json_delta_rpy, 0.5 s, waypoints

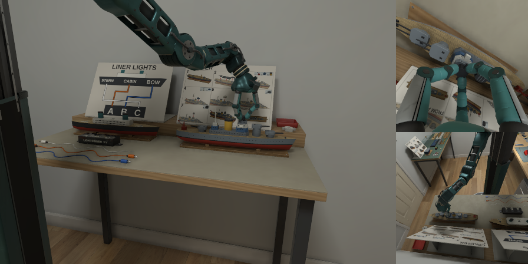R 597 273 137, 0 0 -100, -87 50 0, 17, tips 0 -16 150, 15 8 151, -15 9 150. Base. Camera 159 -597 322, 28 93 -26, 96 -28 2

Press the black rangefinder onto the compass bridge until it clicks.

{"arm": {"position": {"x": -0.3, "y": 0.2, "z": 0.8}, "rotation": {"roll": -0.1, "pitch": -0.1, "yaw": 0.0}, "grip": 0.13, "thumb": {"thumb_x": 0.0, "thumb_y": -1.5, "thumb_z": 0.4}, "index": {"index_x": 1.3, "index_y": 0.2, "index_z": 0.5}, "middle": {"middle_x": -1.2, "middle_y": 0.1, "middle_z": 0.4}}, "base": {"forward": -0.2, "left": 0.0, "turn_left": 0.0}}
